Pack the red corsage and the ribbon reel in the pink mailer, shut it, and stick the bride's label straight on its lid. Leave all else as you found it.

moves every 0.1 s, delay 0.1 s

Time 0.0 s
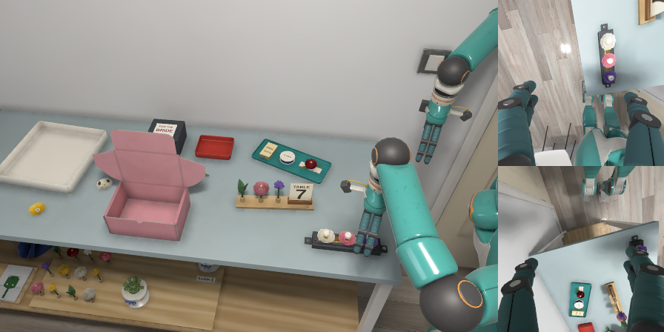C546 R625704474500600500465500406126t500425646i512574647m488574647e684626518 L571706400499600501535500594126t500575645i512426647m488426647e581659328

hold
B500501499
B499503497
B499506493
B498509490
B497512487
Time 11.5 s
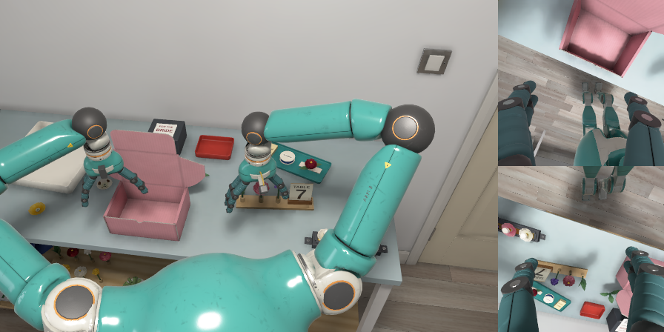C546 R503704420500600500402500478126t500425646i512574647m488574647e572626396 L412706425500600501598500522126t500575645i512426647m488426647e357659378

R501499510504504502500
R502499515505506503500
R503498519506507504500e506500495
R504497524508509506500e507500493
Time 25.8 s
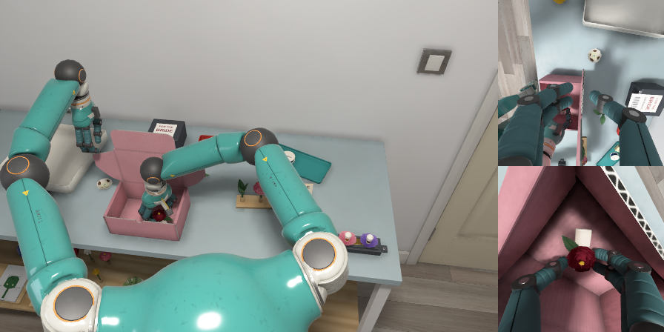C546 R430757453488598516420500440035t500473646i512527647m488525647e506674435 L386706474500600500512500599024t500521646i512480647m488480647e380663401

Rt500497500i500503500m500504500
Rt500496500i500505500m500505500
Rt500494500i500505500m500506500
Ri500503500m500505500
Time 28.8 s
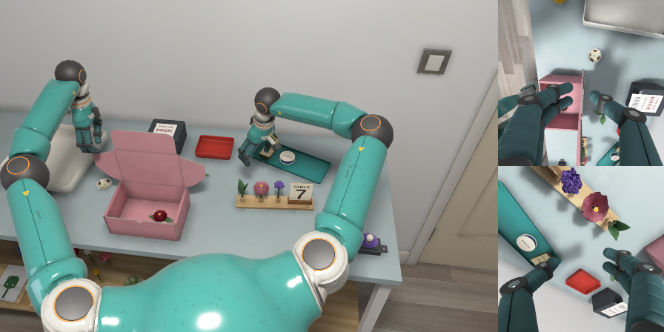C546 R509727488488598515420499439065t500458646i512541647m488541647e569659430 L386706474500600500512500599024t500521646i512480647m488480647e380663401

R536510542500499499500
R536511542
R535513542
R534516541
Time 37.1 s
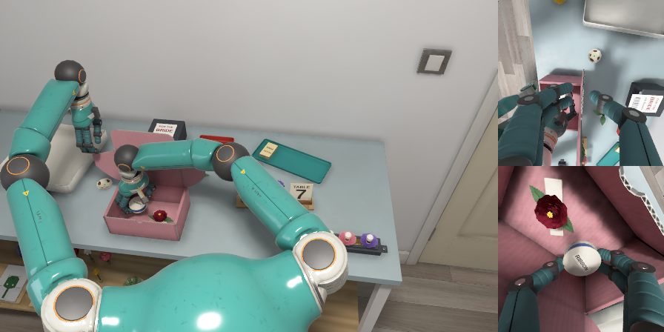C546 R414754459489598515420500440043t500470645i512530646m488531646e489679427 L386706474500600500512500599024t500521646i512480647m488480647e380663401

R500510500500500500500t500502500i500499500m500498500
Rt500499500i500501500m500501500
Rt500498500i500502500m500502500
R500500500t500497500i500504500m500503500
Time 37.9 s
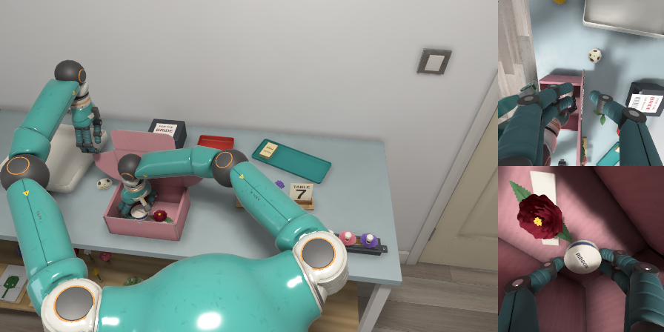C546 R414760459488598515420500440053t500465645i512536646m488535647e488683427 L386706474500600500512500599024t500521646i512480647m488480647e380663401

hold
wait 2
R500483500
R500466500
R500454501
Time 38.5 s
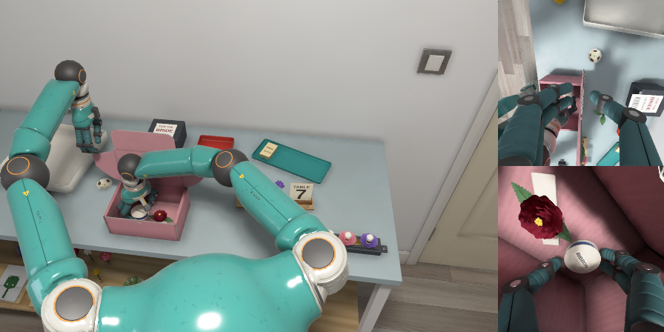C546 R414758459488598515420500440057t500462645i512537646m488537647e489681427 L386706474500600500512500599024t500521646i512480647m488480647e380663402

R502453500500499500500t500504501i500496501m500496500
R509460497501494505500t500512501i500488501m500488500
R516471493502489511500t500512500m500488500
R523478490503486514500t500513500i500488500m500488500
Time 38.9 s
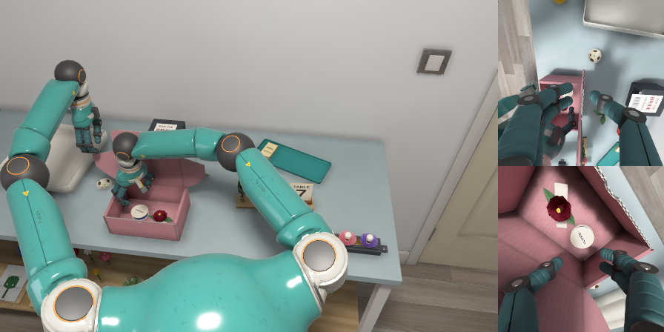C546 R415739458485598516422498437050t500466646i512533647m488533647e494669429 L386706473500600500512500599024t500521646i512480647m488480647e380663401

R530484486503485516500t500504499i500497499m500497499
R537490483503484517500t500507498i500495499m500495499
R543495482504483518500t500502500i500499500m500499500
R548497481505482518500t500504499i500496499m500497499
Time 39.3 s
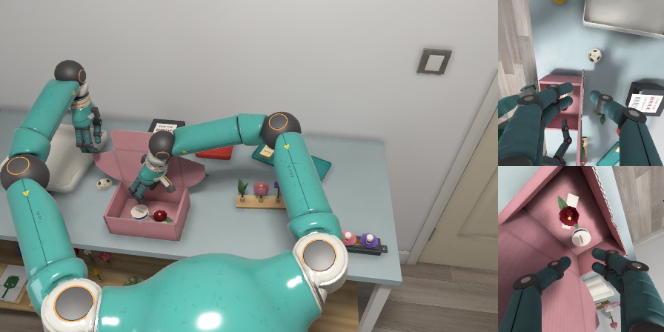C546 R427731453460590516439486422030t500477645i512524646m488524646e522663438 L386706474500600500512500599024t500521646i512480647m488480647e380663401

R552499483505483517500t500500501i500497501m500497501e581510495
R553499485505485516500t500502500i500498500m500498500e579509486
R553499491506487514500t500505499i500496499m500496499e573510479
R553498499508489512500t500499500i500499500m500499500e567508473
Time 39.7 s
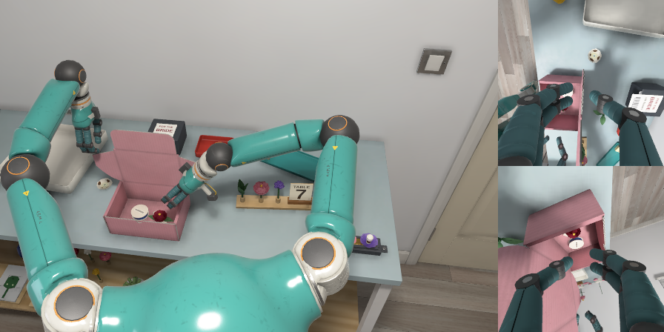C546 R448730447435575511464482408024t500480645i512520647m488521647e557666437 L386706474500600500512500599024t500521646i512480647m488480647e380663401

R549496510508491510500e558507471
R542491521508492508500i500501501m500501501e547515473
R531487531509493506500
R519484538509495504500
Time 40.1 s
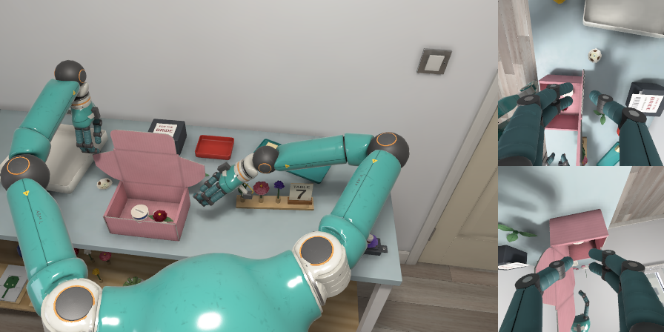C546 R469727450423563509479489403023t500479645i512520647m488520646e582671425 L386706474500600500512500599024t500521646i512480647m488480647e380663401

R509484535507496502500
R503489524505498501500
R500494513
R499497506
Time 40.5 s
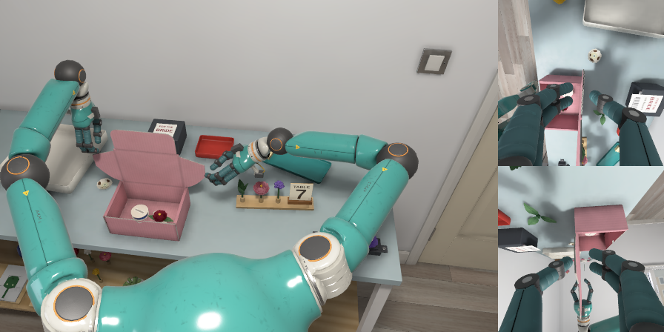C546 R475721464420559511486498401024t500479645i512520647m488520647e586675423 L386706474500600500512500599024t500521646i512480647m488480647e380663401

R499499502501500500500
hold
hold
hold
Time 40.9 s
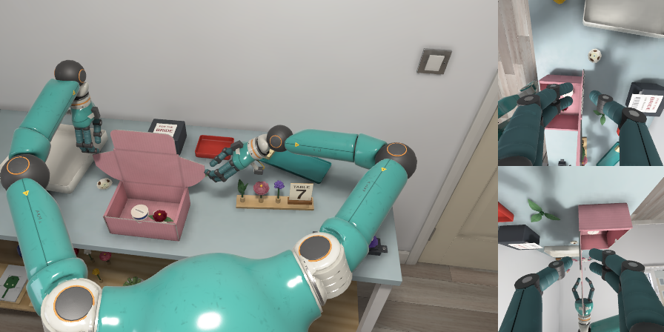C546 R474720465420559512486500401024t500479645i512520647m488520647e585675423 L386706474500600500512500599024t500521646i512480647m488480647e380663401

R490508503500497500500t500504501i500494500m500495500 L499514503t500494500i500505500m500505500
R479516506499495500500 L498528506
R473521506499496500500t500505500m500495500 L497537505499500500500i500505500m500505500
R475518504t500503499i500497499m500498499 L498533502t500496498i500504499m500504499
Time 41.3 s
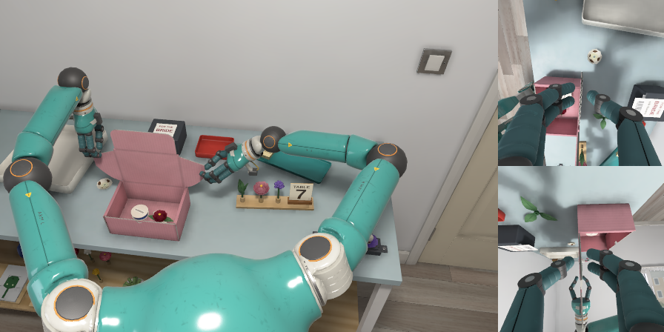C546 R469725467419559507490499400017t500482646i512515647m488516647e581678427 L386714475500600500512500599015t500517646i512484647m488484647e380666402

R485511501t500508497i500494498m500494498 L500520500t500499500i500501500m500501500
Rt500502500i500499500m500499500 L500506499
Ri500501501
Rt500501501i500498501m500498501 Lt500497500i500504500m500504500
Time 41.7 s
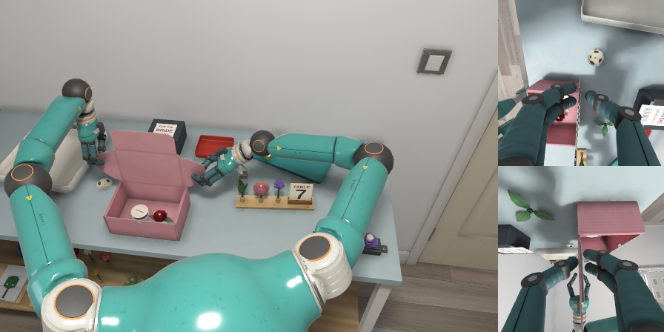C546 R463729467419559507491499400008t500487645i512512646m488513646e575681431 L385721475500600499512501599012t500515645i512486646m488486646e379670402

Rt500504500i500496500m500496500 Lt500495500i500505500m500505500
Ri500494500m500495500 Lt500495500i500505500m500505500
Rt500504500i500494500m500495500 Lt500495500i500505500m500505500
Rt500504500i500495500m500495500 Lt500495500i500505500m500505500
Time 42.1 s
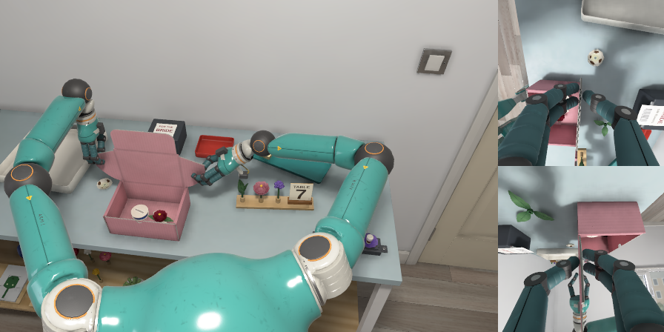C546 R463729467419559507491499400003t500490645i512509647m488510646e575681431 L385721475500600499512501599003t500510646i512490647m488490647e379670402

R500500500t500499500i500499499m500495500 Lt500495500i500505500m500505500
Rt500503499i500496498m500498499 Lt500496498i500503498m500503498
Rt500509495i500491496m500494497 Lt500490495i500507496m500508496
Rt500516492i500487494m500491495 Lt500484491i500512494m500512494
Rt500517492i500487494m500490495 Lt500484491i500512494m500513494
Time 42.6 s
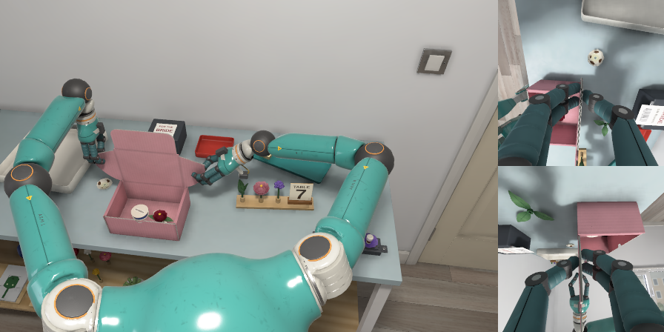C546 R463729467419559507491499400000t500490645i512507647m488506646e575681431 L385721475500600499512501599000t500508646i512492647m488492647e379670402

Rt500516492i500487494m500490495 Lt500484491i500513494m500514494
hold
hold
Re498493501
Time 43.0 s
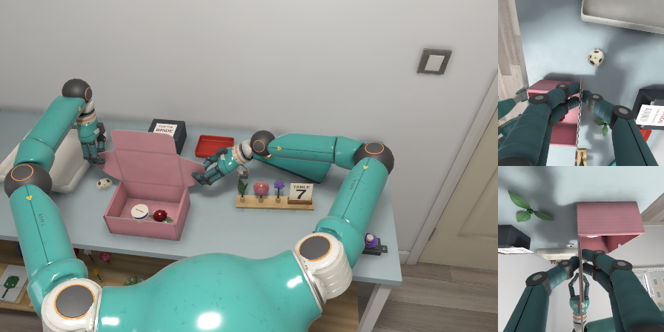C546 R463729467419559507491499400000t500492645i512507646m488506646e575681431 L385721475500600499512501599000t500507645i512493646m488492646e379670402

Re497484501
Re495479501
R501500500e493478501
R501501500e493481501
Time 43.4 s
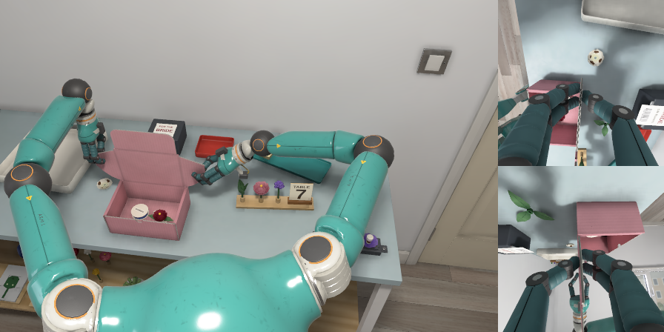C546 R463728467419558507491499400000t500492645i512507646m488506646e574676431 L385721475500600499512501599000t500507645i512493646m488492646e379671402

R501501500500500499500e492482501
Re494483500
R501501500e493483500
Re493485500
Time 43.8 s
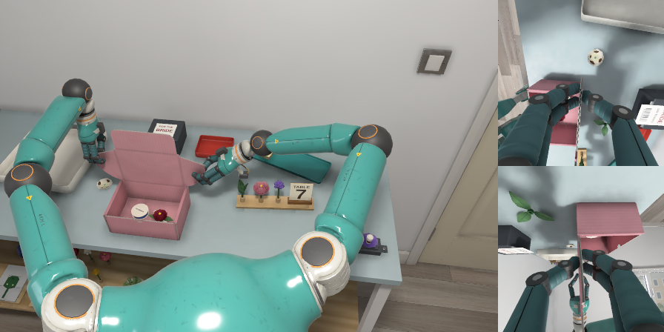C546 R463729467419559507491499400000t500492645i512507646m488506646e571668431 L385721475500600499512501599000t500507645i512493646m488492646e379670402

Re492485500
R501501500e493487500
Re493488500 Le500498500
R501501498499501499500e494487499 L500500499500498500500
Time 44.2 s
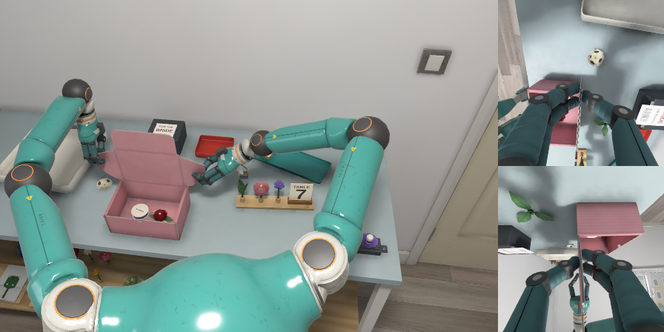C546 R463728467419558507491499400000t500492645i512506646m488506646e568662431 L385721475500600499512501599000t500507645i512493646m488493646e379671402

R501501494500509499500e495481497 L500499496500491500500
R499501489500518500500 L499501492500483501500
R498501486500522500500 L500500490500479501500
R497501485500523500500 L500501489500477500500
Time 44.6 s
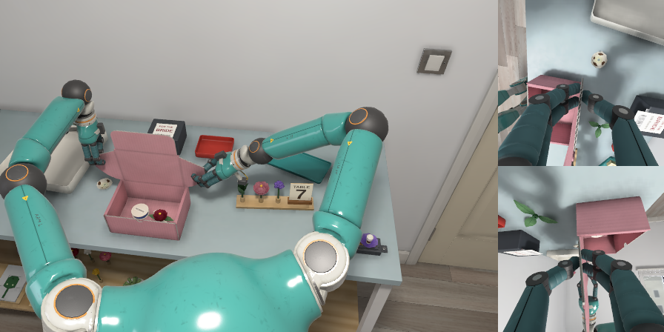C546 R462728465422558521473499404000t500492645i512506646m488507646e565654430 L385721473500600499496501600000t500507645i512493646m488492647e377669401

R496500486500523499500e471475498 L501500490500477500500
R494500487500523499500 L502500490500478500500
R493500489500523500500 L504500491500478500500t500484492i500510495m500516492
R491499489500523500500 L505500491500478500500
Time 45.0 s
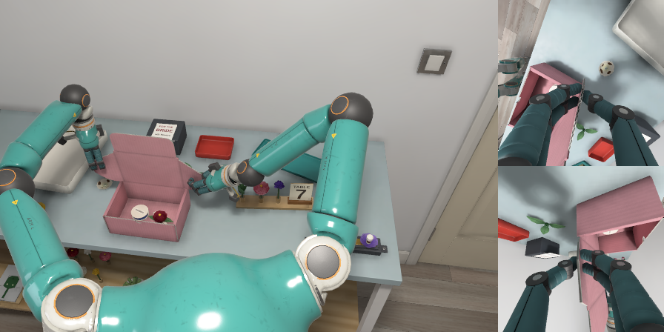C546 R461729460433559546443499418000t500491645i512505646m488507646e554643429 L386721468500600499463501593000t500507645i512494646m488491647e372669397

R489499490500523500500 L506500491500478500500
R488499491500523500500 L506500491500477501500
R487499492500523500500 L507500492500477501500
R486499493500523500500e446496494 L508499493500478500500
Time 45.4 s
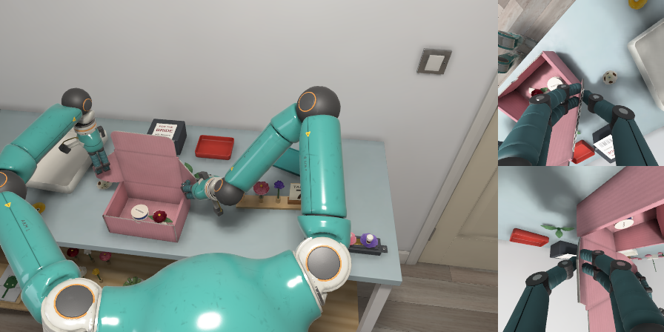C546 R458729456453559565419500442000t500491645i512505646m488507646e537640430 L388721464500600500435500576000t500508645i512494646m488492646e369668394

R485499494501523500500e447498492 L508499493500478500500
R484499495501523501500e450503491 L508500493500478500500
R483499496500523501500e455507491 L509499495500478500500
R483500497500523501500e457508489 L510500496500478500500m500514494
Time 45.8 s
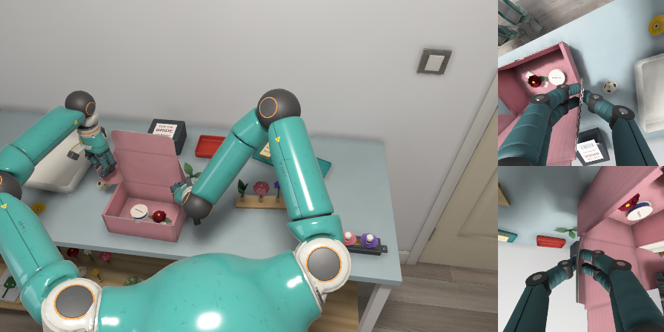C546 R453729454478559578404500473000t500491645i512505646m488507646e515639427 L392721462500600500414500551000t500508645i512494646m488492646e367667393

R483500498500522501500 L511500496500478500500
R482499499500522501500 L510500497500478500500
R482499501500523501500 L510499498500478500500
R484501501501521500500 L510500498501479500500
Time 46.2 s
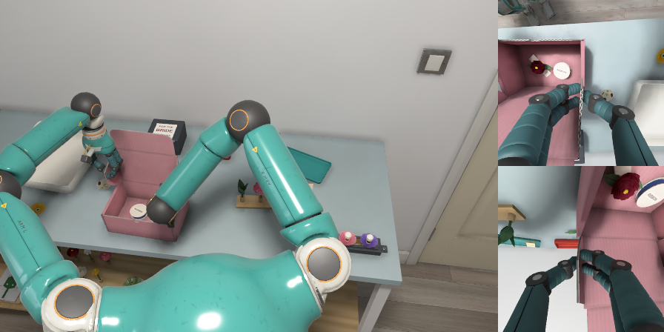C546 R448729453505559580400500506000t500491645i512505646m488506646e499643422 L396721460500600500402500520000t500508645i512493646m488493646e367666393

R490504497506513500500 L506503494505487499500e491495490
R495507492511504500500 L500506490511495498500
R497510490516500499500 L497509486516499498500
R498513489519499497500e465516476 L497512484518501498500
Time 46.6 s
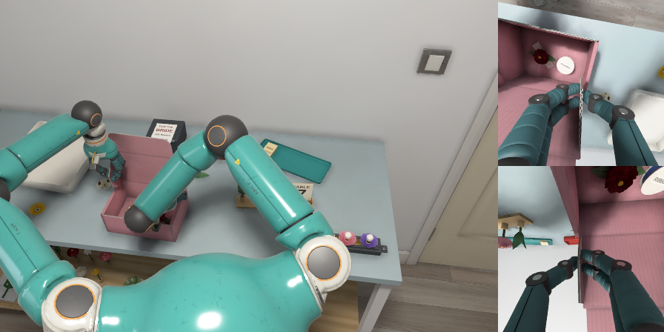C546 R445730452519550584403498522000t500491645i512506646m488506646e487650418 L398723457501599511400501504000t500508645i512493646m488493646e363665388

R499515489519496497500e465518473 L496514485519503498500
R501515490519494496500 L495514486519506498500
R503514492516492495500 L495513489517508500500
R504513494513492495500i500489495 L495511492514508501500t500488494i500509496m500509496
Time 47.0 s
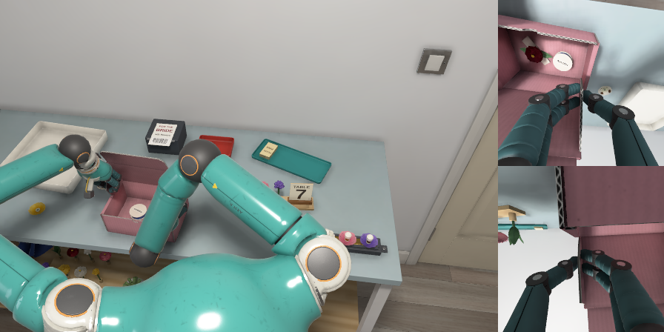C546 R445735448516523596401498516000t500491645i512506646m488506646e474658408 L396728452505592538401501510000t500508645i512493646m488493646e351667372

R503509497507495497500 L497506495508505501500t500496498i500503499m500503499
R502505499 Lt500501500i500499500m500499500
Lt500502500i500498500m500498500
Lt500503500i500496500m500497500
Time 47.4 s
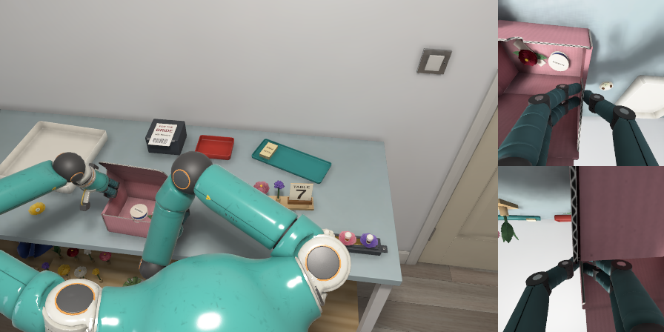C546 R445737447510513599401501510000t500492645i512507647m488506646e469664405 L395730450506588547401498516001t500510646i512492646m488492647e347668365

Lt500503500i500495500m500496500
Lt500505499i500495500m500495500
Lt500505499
Lt500503500
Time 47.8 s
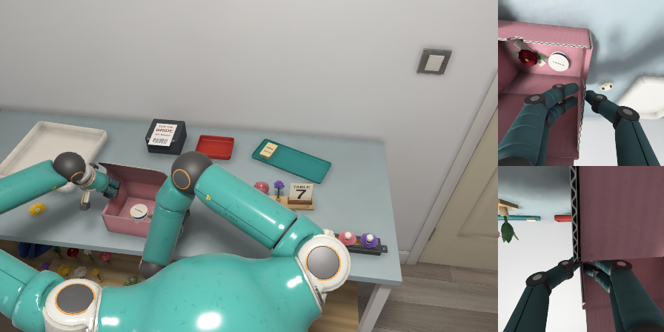C546 R445737447510513599401501510000t500492644i512507647m488506646e469664405 L395730450506588547401498516009t500514645i512488646m488487646e347668365

hold
Li500499500
Lt500499500
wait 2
L498488494t500503500i500496500m500496500
L497475487501502500500t500505500i500495500m500495500
L497472484505510502500
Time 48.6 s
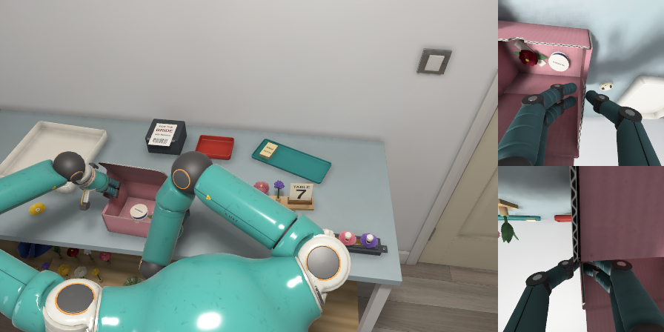C546 R445738447510513599401501510000t500492644i512507647m488507646e469664405 L395728449506588546401498516013t500516645i512485646m488485647e347667364

L498477484509519504500
L500479485512525504500
L502480485514528505500
L507480486514529506500
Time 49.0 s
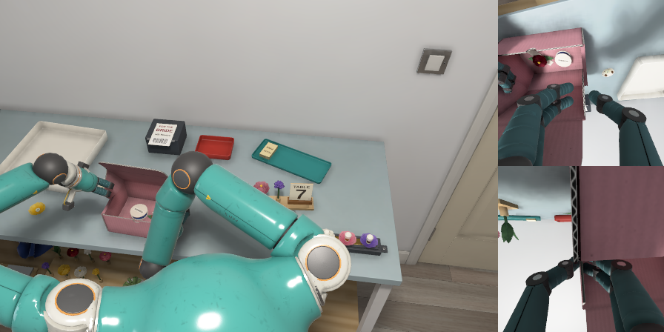C546 R445737447510513599401501510000t500492644i512507647m488507646e469664405 L395717442514583554408490539022t500520645i512481646m488481647e344664351

L512481487514530506500
L516482489514530506500
L517481490514530506500
L518479493514530506500
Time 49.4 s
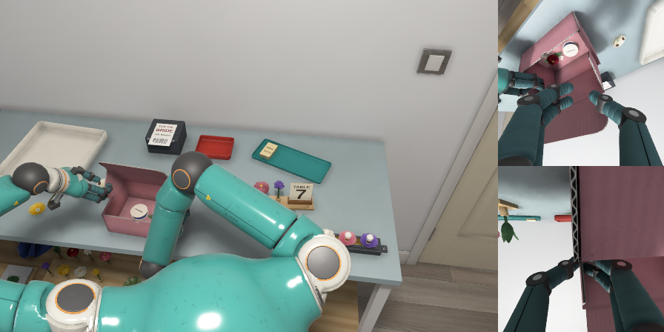C546 R445737447510513599401501510000t500492644i512507647m488507646e469664405 L400709437532573561434471569022t500520645i512481646m488481647e343662339

L518477497515529505500
L518474501515530505500
L518473506515530506500e501498513
L519475512514529506500
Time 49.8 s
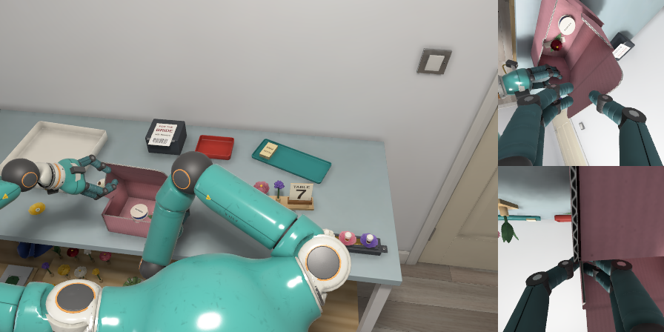C546 R445737447510513599401501510000t500492644i512507647m488507646e469664405 L408699435552564557471450582022t500520645i512481646m488481647e343661337

L519480516513526505500
L516491514509519504500
L511499509506512503500
L506502504503506501500
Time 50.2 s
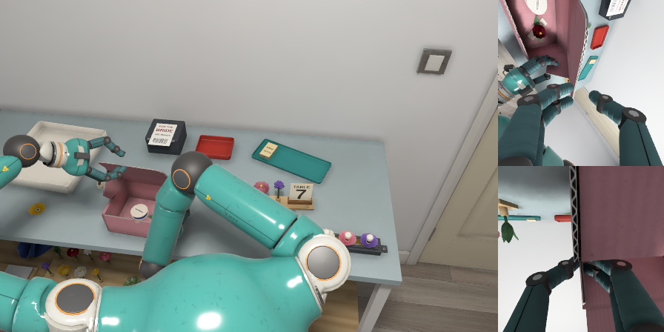C546 R445738447510513599401501510000t500492644i512507647m488507646e469664404 L416691440566559546505435576022t500520645i512481646m488481647e344662348

hold
hold
hold
L504512502500504500500t500495500i500504500m500505500
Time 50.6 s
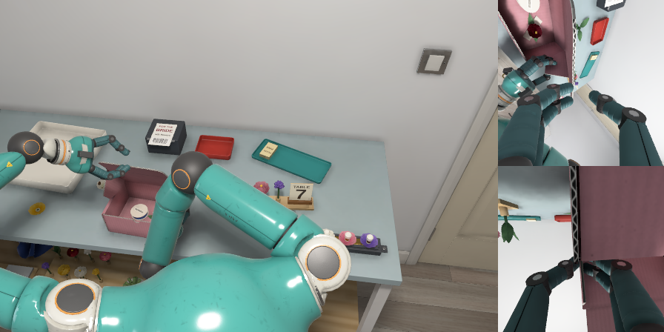C546 R445738447510513599401501510000t500492644i512507647m488507646e469664404 L417691441568559544510433574022t500520645i512481646m488481647e344663350

L508524504500507500500
L512528508
L513523510t500498499m500502499
L509514506t500493497i500505498m500506498
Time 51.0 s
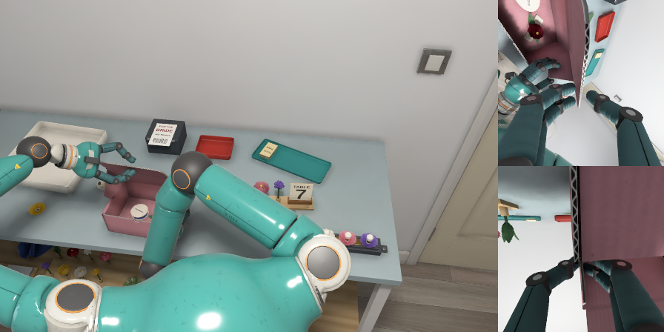C546 R445738447510513599401501510000t500492644i512507647m488506646e469664404 L420699443571558539514433573014t500516645i512484646m488485647e344666355

L504505502t500498500i500501500m500502500
Lt500494498i500504499m500505499
Lt500501502i500500501m500500501
Lt500498501i500503501m500503501
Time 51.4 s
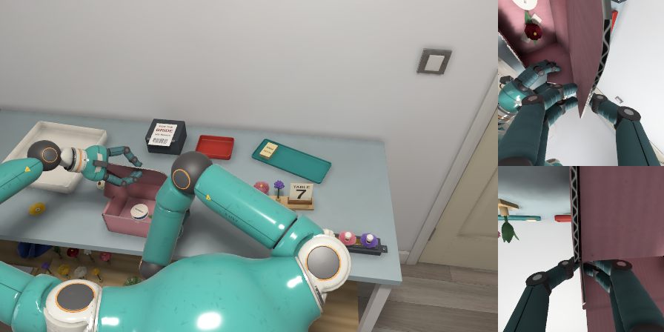C546 R445738447510513599401501510000t500492644i512507647m488507646e469664404 L423702444571558540514433573006t500511644i512487645m488489646e345668358

Lm500503501
Lt500496501i500504501m500504501
Lt500496500i500505500m500505500
Lt500496500i500500499m500505500
Lt500497498i500504498m500504498
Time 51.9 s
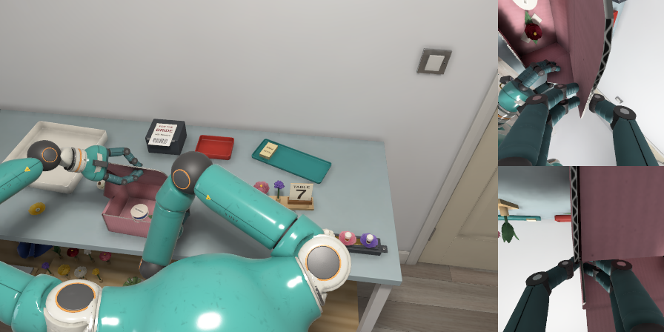C546 R445737447510513599401501510000t500492644i512507647m488507646e469664404 L423702444571559540514433573001t500509646i512490647m488492647e345668358

L500500501t500490495i500508496m500508496
Lt500485491i500513494m500512493
Ri500487494 Lt500484491i500513494m500513493
Li500513495
Lt500485492
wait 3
L498504495506500499500
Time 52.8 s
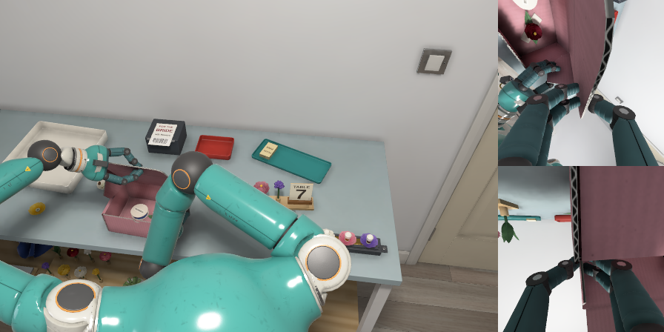C546 R445737447510513599401501510000t500492644i512507647m488507646e469664404 L423702445571559539514434573000t500508645i512491646m488494646e345668358

L497509491512500498500
L496513488514500497500
L496516489514500497500
L497518490513500497500
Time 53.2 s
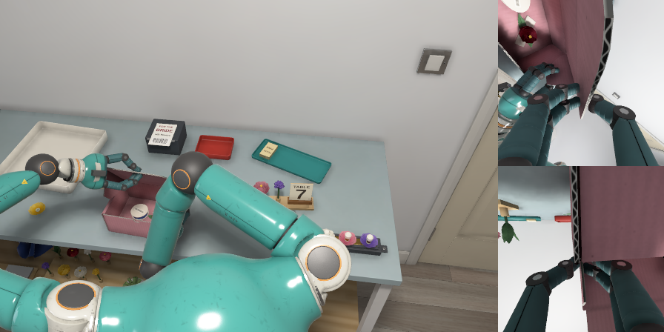C546 R445738447510514598401501510000t500492644i512507647m488507646e469664405 L422704442572551547513424563000t500508645i512492646m488494646e343669351

L497520492511500497500
L497522494509500498500i500509496m500512495
L497522496507500499500e497510494
L498521497i500507497m500515494
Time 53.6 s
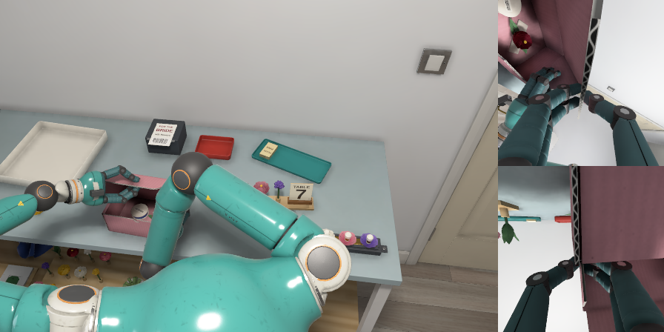C546 R445738447510514598401501510000t500492644i512507647m488507646e469664405 L422710438574539555510413549000t500508644i512494645m488493646e341673344

L498519499i500506497m500517492
L499514500
L499509500499499499500i500505498m500520490
hold
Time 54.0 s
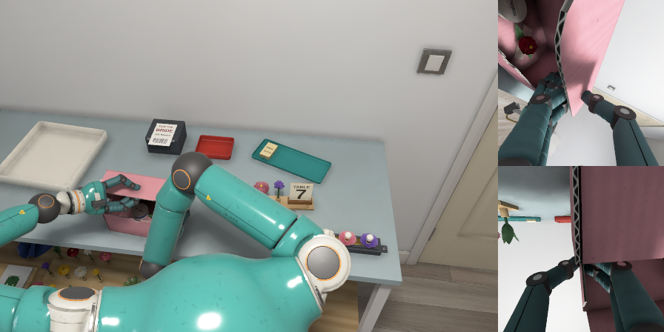C546 R445738447510514598401501510000t500492644i512507647m488507646e469664405 L421716437574537556510411545000t500508644i512495645m488489649e340676343

hold
L499505500498500500500
hold
L499504500497500500500t500488495i500503499m500516493
L499499497492499502500t500496499i500501500m500505498
